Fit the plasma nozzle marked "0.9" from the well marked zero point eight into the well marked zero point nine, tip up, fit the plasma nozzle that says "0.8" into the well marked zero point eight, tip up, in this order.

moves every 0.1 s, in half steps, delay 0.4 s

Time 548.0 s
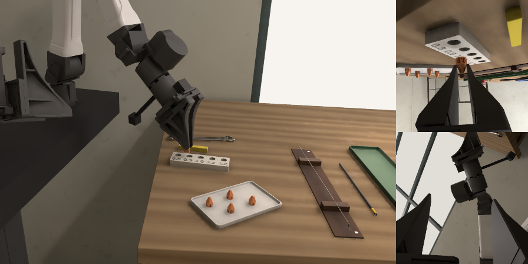C523 R446550388566519573425527560075 L497584440571559462544504590012

hold
hold
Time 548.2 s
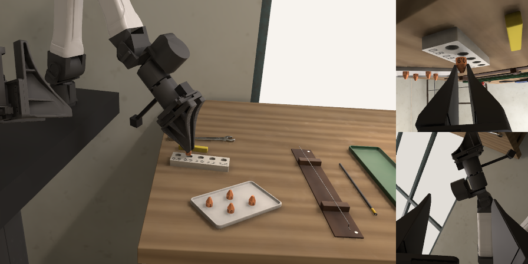C523 R446550388566519573425527560075 L497585440571559462544504590012

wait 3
L504500501502502497500
L504502501506504495500
L502502501
L502504501502502497500
L502508501
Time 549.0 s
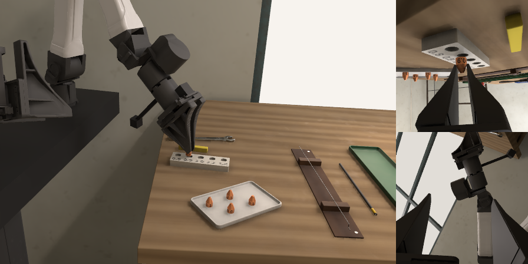C523 R446550388566519573425527560075 L497585440571559462545503589012

L503508500
L501508498
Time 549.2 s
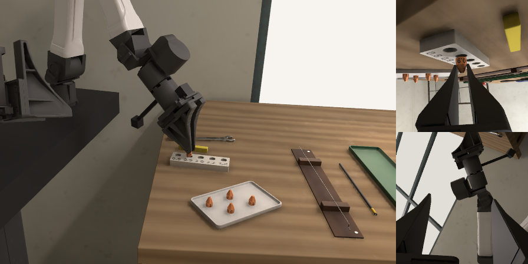C523 R446550388566519573425527560075 L497585440571559463546501589012

L500508500
hold
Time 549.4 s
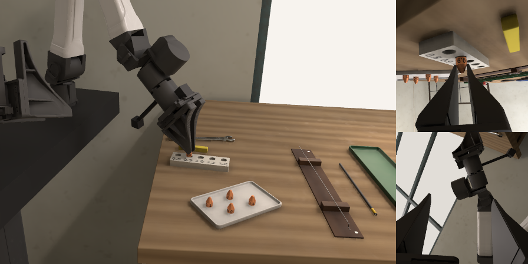C523 R446550388566519573425527560075 L498586440572559463546501589012

hold
hold
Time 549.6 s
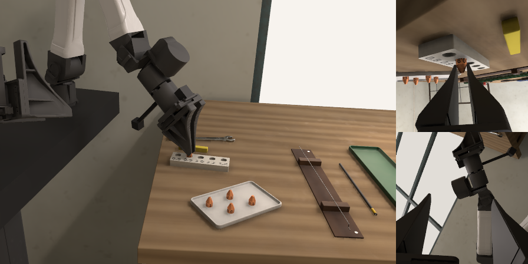C523 R446550388566519573425527560075 L498587440572559463546501589012

hold
hold
